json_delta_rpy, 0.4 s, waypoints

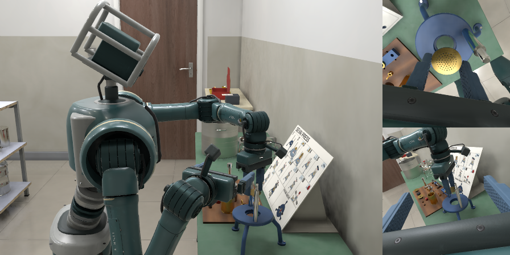R 301 -279 324, 60 79 -7, 80 -61 -3, 110. L 439 -72 181, 0 0 -100, -85 -52 0, 44. Base. Camera 88 -1098 655, 15 96 -26, 99 -15 0

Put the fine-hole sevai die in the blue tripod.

{"left": {"position": {"x": 0.5, "y": 0.1, "z": -17.6}, "rotation": {"roll": -0.2, "pitch": -0.1, "yaw": 0.1}, "grip": 0.35}, "base": {"forward": 0.1, "left": -0.2, "turn_left": 0.0}}
